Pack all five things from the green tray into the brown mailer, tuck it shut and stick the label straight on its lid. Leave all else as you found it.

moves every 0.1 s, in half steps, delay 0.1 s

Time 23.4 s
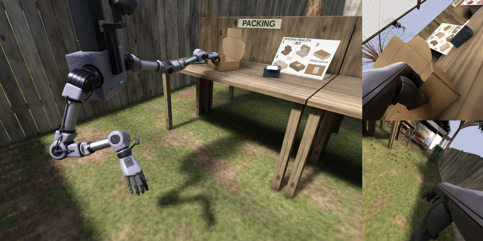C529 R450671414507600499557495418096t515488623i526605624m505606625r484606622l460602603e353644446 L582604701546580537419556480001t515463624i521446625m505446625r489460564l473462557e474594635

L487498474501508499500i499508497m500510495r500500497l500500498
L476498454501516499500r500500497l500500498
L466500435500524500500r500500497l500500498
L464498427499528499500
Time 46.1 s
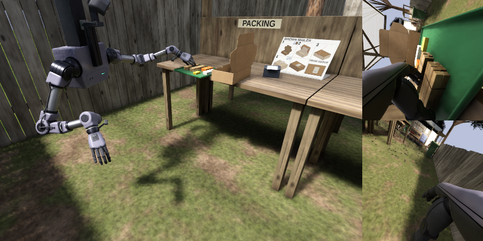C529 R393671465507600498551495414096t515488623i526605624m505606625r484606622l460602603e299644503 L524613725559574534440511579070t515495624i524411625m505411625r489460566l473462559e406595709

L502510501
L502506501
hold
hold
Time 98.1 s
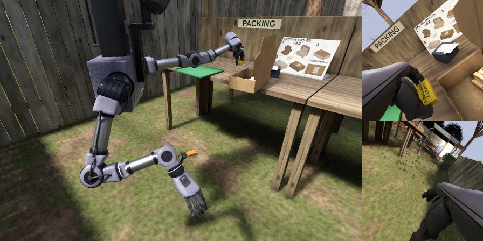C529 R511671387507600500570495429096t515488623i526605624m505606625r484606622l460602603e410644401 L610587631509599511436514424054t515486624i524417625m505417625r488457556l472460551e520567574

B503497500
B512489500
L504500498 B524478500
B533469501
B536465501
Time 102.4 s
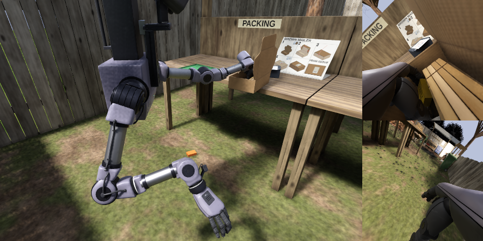C529 R530671367507600500571495429096t515488623i526605624m505606625r484606622l460602603e430644381 L630615612509599511436514424061t515490624i524414625m505414625r488457556l472460551e537588555

L500460500
L502436501
L502424501m500501500r500500501l500500501
L500414500t500501500r500502504l500502504
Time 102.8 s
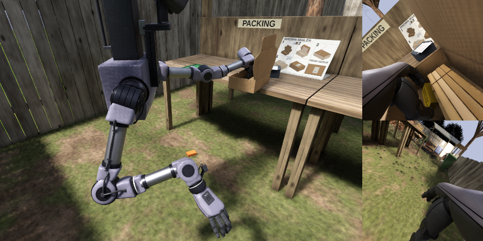C529 R530671367507600500571495429096t515488623i526605624m505606625r484606622l460602603e430644381 L630605612509599511436514424062t515490624i524415625m505413625r488457556l472460551e539581555

L500414500m500502500r500502506l500501504
L495418504498506499500r500502506l500501505
L486430512492516498500r500501505l500501504
L477448519492528498500r500500504l500501503
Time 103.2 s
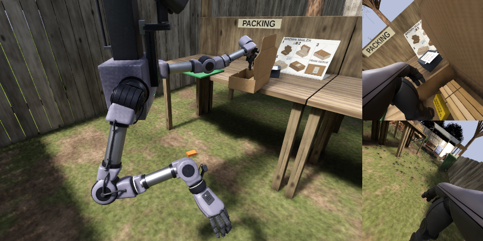C529 R531671367507600500571495429096t515488623i526605624m505606625r484606622l460602603e430644381 L629588612510599509434513426062t515491624i524415625m505414625r489460563l473461557e539569556

L474474519498540499500l500501502
L475496510505548499500
L476500504512548500500
L477502503517548499500
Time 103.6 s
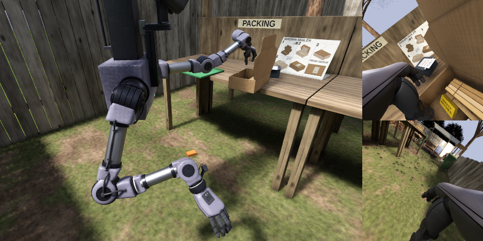C529 R530671367507600500571495429096t515488623i526605624m505606625r484606622l460602603e430644381 L624582615513599506415515449062t515491624i524415625m505414625r489460566l473462559e536577564

L479502504520546498500
L477502500522546499500
L476502497523544497500
L477504495523542497500
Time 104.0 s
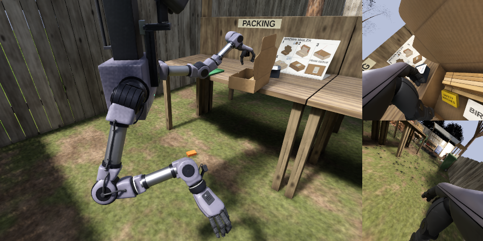C529 R530671367507600500571495429096t515488623i526605624m505606625r484606622l460602603e430644381 L620582616518597517404521483062t515491624i524415625m505414625r489460566l473463559e530587571

L477504495525542497500
L476506493527542498500
L474508489527542498500
L472510488527542498500
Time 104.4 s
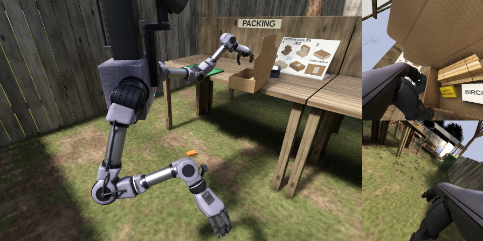C529 R530671367507600500571495429096t515488623i526605624m505606625r484606622l460602603e430644381 L615583615528592529404523519062t515491624i524415625m505414625r489460566l473463559e523595578

L472512485526542495500
L468516483525540497500
L466518479523540497500
L469518478518536497500
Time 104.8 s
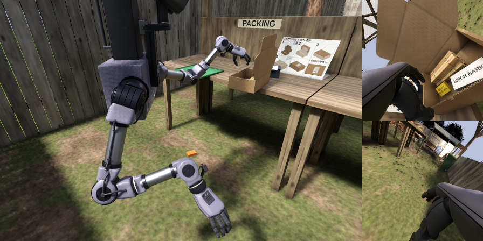C529 R530671367507600500571495429096t515488623i526605624m505606625r484606622l460602603e430644381 L609586611540584536416518551062t515491624i524415625m505414625r489460566l473463559e512601588

L477514484512526500500
L485508491506516501500
hold
L500502500498502499500
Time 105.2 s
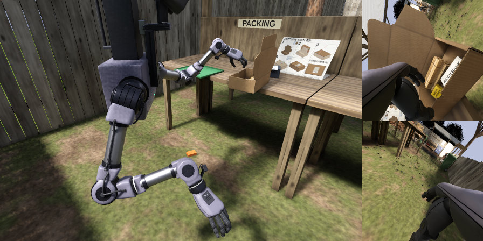C529 R530671367507600500571495429096t515488623i526605624m505606625r484606622l460602603e430644381 L604588608547581536426513566062t515491624i524415625m505414625r489460566l473463559e506602592

hold
L500500500500500500500
L501504503t500496500i500503500m500503500
L504512505t500493500i499507500m500507500
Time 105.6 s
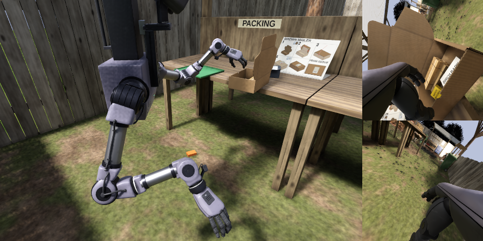C529 R530671367507600500571495429096t515488623i526605624m505606625r484606622l460602603e430644381 L604588608547581535427514566061t515491624i524415625m505415625r489460566l473463559e505602592

L505520508t500490500i499510500m500510500
L505524508t500490500i499510500m500511500
L506526509t501497500i500501500m500501500
L506526509t501493499i500503499m500502499r500500498l500500498
